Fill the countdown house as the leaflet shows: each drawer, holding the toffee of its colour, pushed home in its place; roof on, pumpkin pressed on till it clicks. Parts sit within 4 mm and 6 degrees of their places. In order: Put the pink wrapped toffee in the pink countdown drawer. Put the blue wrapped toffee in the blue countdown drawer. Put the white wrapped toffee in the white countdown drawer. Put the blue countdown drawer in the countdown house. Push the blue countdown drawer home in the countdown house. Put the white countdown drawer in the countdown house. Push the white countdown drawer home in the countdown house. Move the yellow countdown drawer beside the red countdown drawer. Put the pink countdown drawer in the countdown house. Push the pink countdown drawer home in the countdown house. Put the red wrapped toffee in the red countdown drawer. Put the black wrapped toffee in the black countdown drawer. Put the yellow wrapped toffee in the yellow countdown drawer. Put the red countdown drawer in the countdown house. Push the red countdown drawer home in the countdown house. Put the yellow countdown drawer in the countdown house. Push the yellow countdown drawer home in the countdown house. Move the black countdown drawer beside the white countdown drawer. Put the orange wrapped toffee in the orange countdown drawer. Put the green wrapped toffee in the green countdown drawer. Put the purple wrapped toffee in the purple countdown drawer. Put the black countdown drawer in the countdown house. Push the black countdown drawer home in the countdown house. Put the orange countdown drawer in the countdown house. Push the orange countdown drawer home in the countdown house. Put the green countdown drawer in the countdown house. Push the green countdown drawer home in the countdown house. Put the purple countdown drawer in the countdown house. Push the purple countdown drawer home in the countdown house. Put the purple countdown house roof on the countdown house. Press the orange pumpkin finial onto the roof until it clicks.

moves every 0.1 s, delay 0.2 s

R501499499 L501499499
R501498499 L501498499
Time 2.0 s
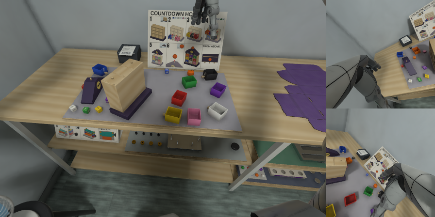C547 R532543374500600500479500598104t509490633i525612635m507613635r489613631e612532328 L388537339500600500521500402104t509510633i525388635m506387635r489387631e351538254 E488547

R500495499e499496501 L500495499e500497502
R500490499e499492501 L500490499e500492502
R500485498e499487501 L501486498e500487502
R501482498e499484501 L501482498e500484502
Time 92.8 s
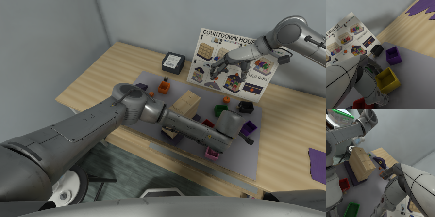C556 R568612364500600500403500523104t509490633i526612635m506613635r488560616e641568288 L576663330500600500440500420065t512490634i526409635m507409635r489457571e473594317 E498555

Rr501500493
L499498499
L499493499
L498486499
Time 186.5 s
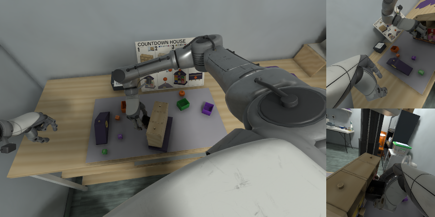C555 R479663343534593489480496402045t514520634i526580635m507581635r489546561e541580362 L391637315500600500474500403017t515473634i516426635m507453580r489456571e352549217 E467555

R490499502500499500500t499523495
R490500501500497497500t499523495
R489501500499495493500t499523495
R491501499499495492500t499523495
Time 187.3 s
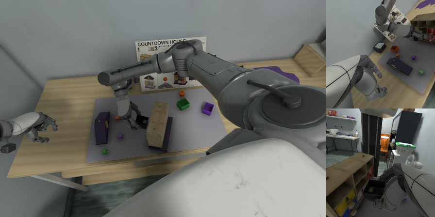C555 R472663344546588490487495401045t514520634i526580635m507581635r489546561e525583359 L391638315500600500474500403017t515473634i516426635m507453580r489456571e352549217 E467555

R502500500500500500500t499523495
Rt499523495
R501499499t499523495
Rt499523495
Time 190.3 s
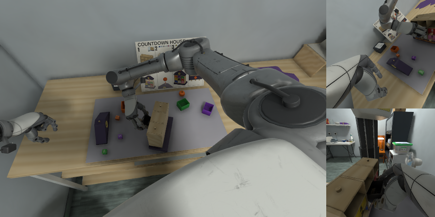C555 R481663343553583483477495403044t514520634i527580635m507581635r489546561e531582360 L391638315500600500474500403017t515473634i516426635m507453580r489456571e352549217 E467555

R491500501501496503500t499523495
R492501499501494504500t499523495
R494502498501493504500t499523495
R496501499501495504500t499523495
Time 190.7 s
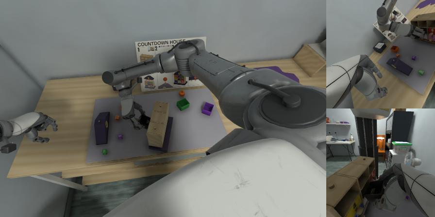C556 R477663344552584485479495402045t514520634i526580635m507581635r489546561e527583359 L391638315500600500474500403017t515473634i516426635m507453580r489456571e352549217 E467555

R498500499501497503500t499523495
R500500499t499523495
Rt499523495
Rt499523495
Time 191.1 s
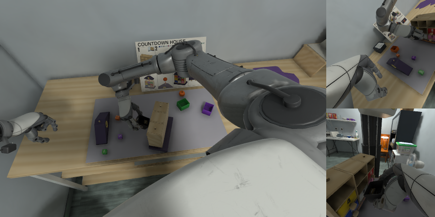C555 R474664344549587490487496401045t514520634i526580635m507581635r489546561e525583358 L391638315500600500474500403017t515473634i516426635m507453580r489456571e352549217 E467555

Rt499523495
Rt499523495
Rt499523495
R503497499500499500500t499523495
R505495498t499523495
R507495498t499523495
R508497499500500501500t499523495
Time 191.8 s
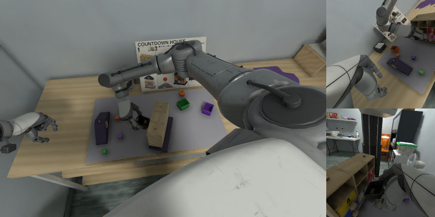C555 R474664344549587490488496401045t514520634i526580635m507581635r489546561e525583359 L391638315500600500474500403017t515473634i516426635m507453580r489456571e352549217 E467555

R506501498t499523495
R503507496t499523495
R502508495t499523495
R504502497500501502500t499523495
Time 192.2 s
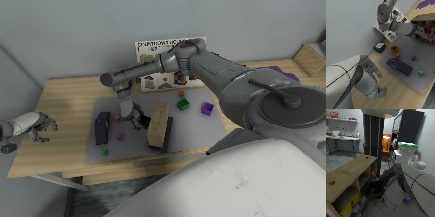C555 R477663343548587491488496401045t514520634i526580635m507581635r489546561e528582359 L391638315500600500474500403017t515473634i516426635m507453580r489456571e352549217 E467555

R507497499500501504500t499523495e510495504
R509495499501502505500t499523495
R510494500501503506500t499523495
R510494501500504506500t499524495
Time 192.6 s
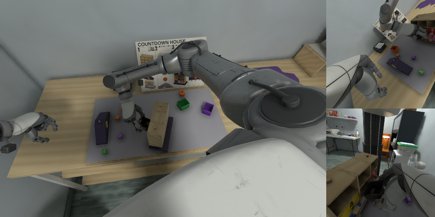C555 R478665342546588490487496401045t514520634i526580635m507581635r489546561e531583360 L391638315501600500474500403017t515473634i516426635m507453580r489456571e352549217 E467555

R511495501500505506500t499523495
R511496500501504505500t499523495
R509498500501503503500t499524495
R505500500500501501500t499523495
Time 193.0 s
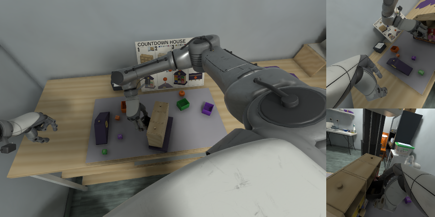C555 R481663342537592489482496402045t514520634i526580635m507581635r489546561e540580362 L391637315500600500474500403017t515473634i516426635m507453580r489456571e352549217 E467555

Rt499523495
Rt499523495
R502500499t499523495
Rt499512498i499495499m500495499
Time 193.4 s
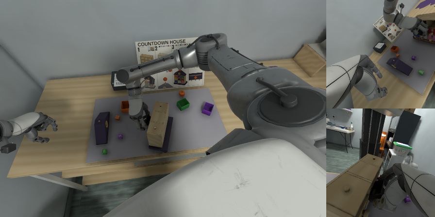C555 R483662343534593489480496402044t514520634i526580635m507581635r489546561e545579363 L391638315500600500474500403017t515473634i516426635m507453580r489456571e352549217 E467555

R503501500t500499500i500501500m500500501
Rm500501500
R503501499
Rt500499500i500501500m500501499
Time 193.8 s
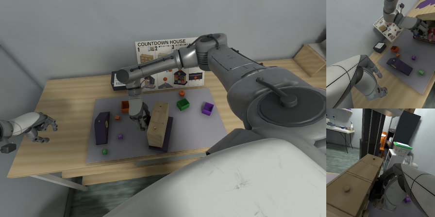C555 R483662342534593489480496402046t513519634i526581635m507581636r489546561e545579363 L391638315500600500474500403017t515473634i516426635m507453580r489456571e352549217 E467555

R500500500
R495499500500499499500t499496500i500505500m500505500
R487498500501498498500t499495500i500506500m500506500r500498505
R478497501501497497500t499496500r500499506
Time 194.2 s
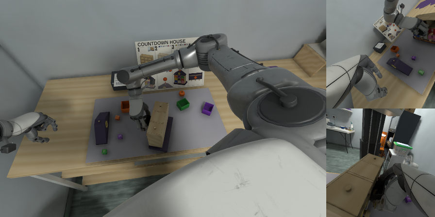C555 R483663342534593489480496402049t513517634i526582635m507583635r489546561e545580362 L391637315500600500474500403017t515473634i516426635m507453580r489456571e352549217 E467555

R470497504502496495500r500499506
R471497508502497495500r500499506
R481497514502498496500
R495498517501498498500r500499503
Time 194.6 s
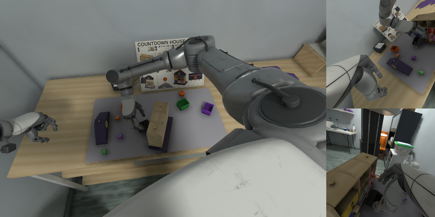C555 R474662344539592492484498401059t512513634i526588635m507589635r489545566e532581361 L391637315500600500474500403017t515473634i516426635m507453580r489456571e352549217 E467555

R508499515e495496500
R515499509
R517499502r500500501
R516500498
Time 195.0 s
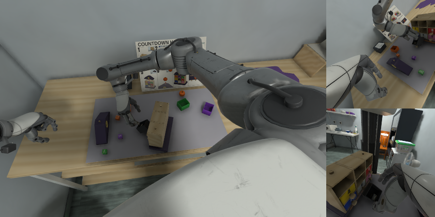C555 R471662351543590493486499401060t512512634i526588635m507589635r489544571e525580360 L392638315500600500474500403017t515473634i516426635m507453580r489456571e352549217 E467555

R516499497
R517499496
R518500496
R517500497
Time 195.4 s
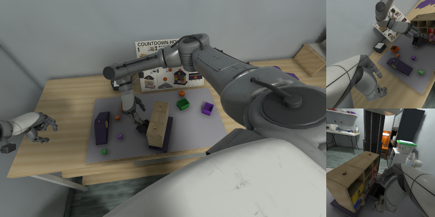C555 R477661351543590494487500401060t512512634i526588635m507589635r489544571e531579361 L391637315500600500474500403017t515473634i516426635m507453580r489456571e352549217 E467555

R515499498
R511499498
R507499498
hold
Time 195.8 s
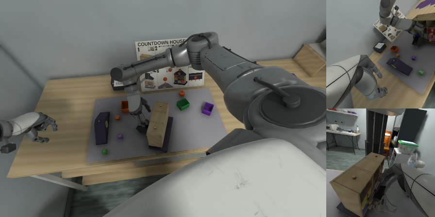C555 R484662350543590494487500401060t512512634i526588635m507589635r489544571e538578362 L391637315500600500474500403017t515473634i516426635m507453580r489456571e352549217 E467555

hold
hold
R497499500 L506502504500495500500t500502500i500499500
R491499503 L512506510500489500500
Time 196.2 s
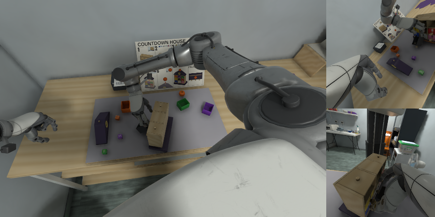C555 R486662349543590494487500401060t512512634i526588635m507589635r489544571e540578363 L391637315500600500474500403017t515473634i516426635m507453580r489456571e352549217 E467555

R487498511501503502500 L520512518500481500500
R486496522501507504500 L527517526500473501500
R494494538502513507500e503494502 L533519532500468501500
R504493550503519510500e517491504 L536520534501465501500
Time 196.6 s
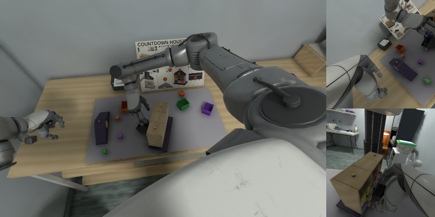C555 R481661353541591493483500401060t512512634i526588635m507589635r489544571e537579363 L397641321501600499496499400019t515474634i516425635m507453580r489456571e353559222 E467555

R517492555505523512500e532491505 L537520534501464501500e536549557
R527492553506524513500e543492503 L537519534501465502500e544544559
R537492547508525513500e556491500 L537520534500465502500e553541559
R546492538509525512500e564489495 L536520533500465501500e560537556
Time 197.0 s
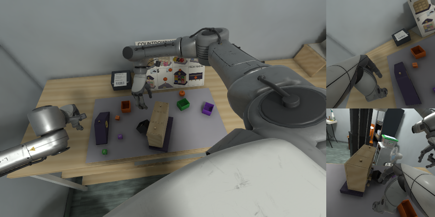C556 R483658374525596488455500411060t512512634i526588635m507589635r489544571e544575363 L412651336502600500547499412020t514475634i516425635m507453580r489456571e364581241 E467555

R551492529509523510500e566487490 L535520533501465502500e566532552
R549493521508521509500e560487487 L535521532501466502500e572526548
R537495512506515506500 L532524529500468501500e573519542
R523496506504509503500 L527523525500472501500e570512535
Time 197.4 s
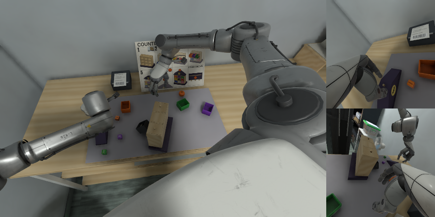C556 R499656389507600494429501430060t512512634i526588635m507589635r489544571e571570361 L424659349501600500582499442020t514475634i516425635m507453580r489456571e388598264 E467555

R510497502502504502500 L518519517501480501500e554507524
R504498499501502501500 L510513509501489501500
L504507503501495501500
L502502500
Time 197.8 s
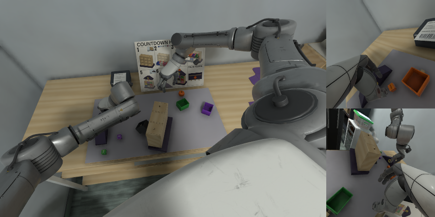C556 R510655394500600500418500442060t512512634i526588635m507589635r489544571e584566357 L436669360500600499598499481020t514475634i516425635m507453580r489456571e415604278 E467555

L501500499
R500499499
hold
hold
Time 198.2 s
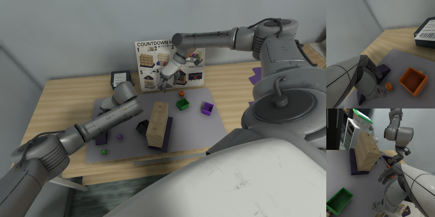C556 R511655394500600500418500443060t512512634i526588635m507589635r489544571e586565357 L437671361500600500599500484020t514475634i516425635m507453580r489456571e420604280 E467555

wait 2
R499498498 L499499498
R498498497 L498499497
hold
L499499498
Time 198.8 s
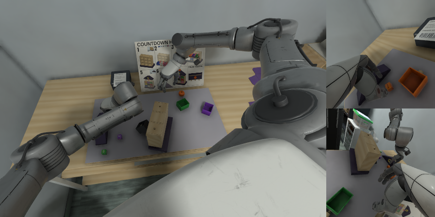C556 R510655394500600500418500443060t512512634i526588635m507589635r489544571e585565357 L437671361500600500599500484020t514475634i516425635m507453580r489456571e420604280 E467555

hold
hold
L499505498500499500500
L499512498
L499518498
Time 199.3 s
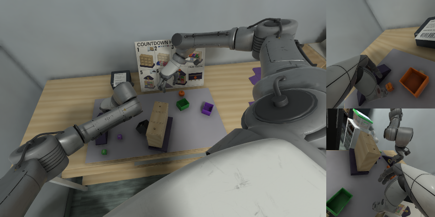C556 R510655393500600500418500443060t512512634i526588635m507589635r489544571e585565357 L436671361500600500599500484020t514475634i516425635m507453580r489456571e419604280 E467555

L499522498500499500500i500501500
L500518498t501496500i500504500
L500510498
L499504498i500504500
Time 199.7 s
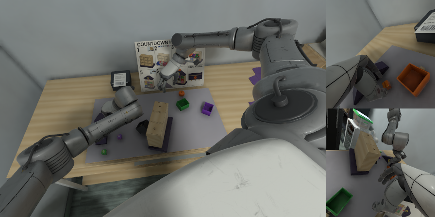C556 R510655393500600500418500443060t512512634i526588635m507589635r489544571e585565357 L436679361500600499599500485020t514475634i516425635m507453580r489456571e424607279 E467555

Lt500498501i500504500
Lt500498501i500504500
Lt500497500i500504500
Lt501495500i500504500
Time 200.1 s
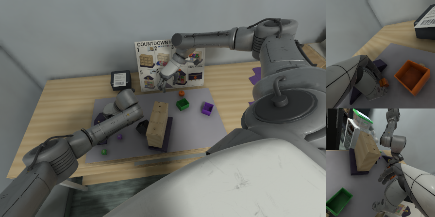C556 R510655393500600500418500443060t512512634i526588635m507589635r489544571e585565357 L436682361500600500599500486014t515471634i516429635m507453580r489456571e425608279 E467555

Lt501495500i500505500
Lt500499500i500501500
Lt500496498i501505498m500500499
Lt501491497i502509497m500500497r500500497
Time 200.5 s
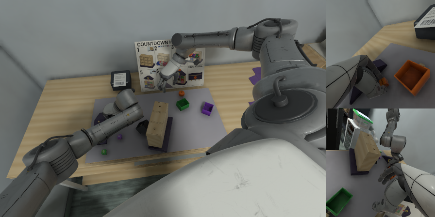C556 R510655393500600500418500443060t512512634i526588635m507589635r489544571e585565357 L436682361500600500599500486009t515468635i516432636m507453580r489456571e425608279 E467555

Lt501489497i502511497
L500498498t501489497i501510497m500500496r500500497
L500493498t501489497m500500497r500500497
L500486499501501500500t501489497i501510497m500500497r500500497e494493503
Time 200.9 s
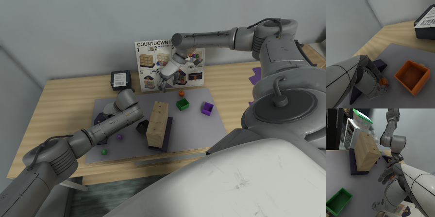C556 R510655393500600500418500443060t512512634i526588635m507589635r489544571e585565357 L436682361500600500599500486008t516467634i517434635m507453578r489456569e425608279 E467555

L501479502500506500500t501489497m500500497r500500497e488490504
L503474505500513500500t501489497m500500497r500499497e484488504
L506474510500523500500t501489497m500500497r500499497e479486503
L508478514500531500500t501489497m500500497r500499497e477483503
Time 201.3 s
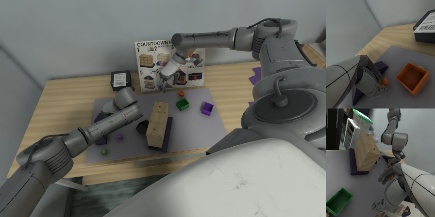C556 R510655393500600500418500443060t512512634i526588635m507589635r489544571e585566357 L436677361500600500598500482008t516467634i517434635m507453574r489456565e421606279 E467555

L509484515500535499500t501489497m500500497e478483502
L510489516500536499500t501489498m500500497r500499498e480483501
L510495516500537499500t501489498m500499498e483484502
L510498517500537499500t501489497m500499498r500499499e485485501
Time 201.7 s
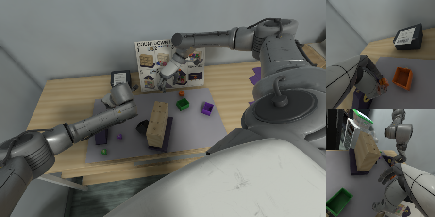C556 R510655393500600500418500443060t512512634i526588635m507589635r489544571e585565357 L440668367499600500582500442008t516467634i517434635m507452570r489455562e411599280 E467555

L510498516501536499500t501489497e489486503
L508498515501533499500t501489497e492486504
L506498511501525499500t501489497
L503499506501516499500t501489497
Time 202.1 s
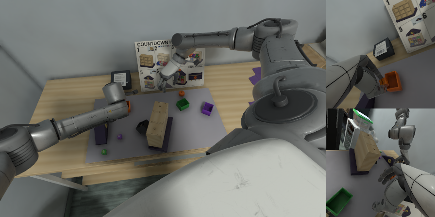C556 R510655393500600500418500443060t512512634i526588635m507589635r489544571e586565357 L445667375499600499539500408008t516467634i517434635m507451568r489454560e405592281 E467555

L501498502501508499500t501489497
L500498500501503499500t501489497
Lt501489497
Lt501489497
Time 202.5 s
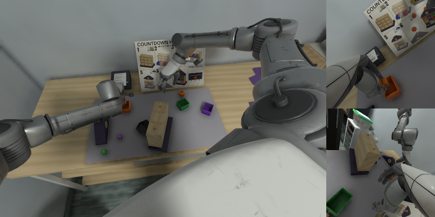C556 R510655393500600500418500443060t512512634i526588635m507589635r489544571e586565357 L447667379499600500513500401008t516467634i517434635m507451567r489454560e403589282 E467555

Lt501489497
Lt501489497
L500500498t501490497
L500504499t500490497
L499509499500499500500t500490497
